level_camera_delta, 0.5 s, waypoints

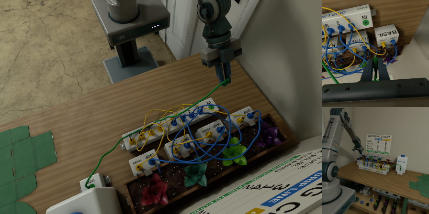R 213 489 322, 32 79 -52, 92 -13 37, 11. Camera 714, 0 91 42, 100 0 0

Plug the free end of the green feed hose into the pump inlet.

R499607495479484507489
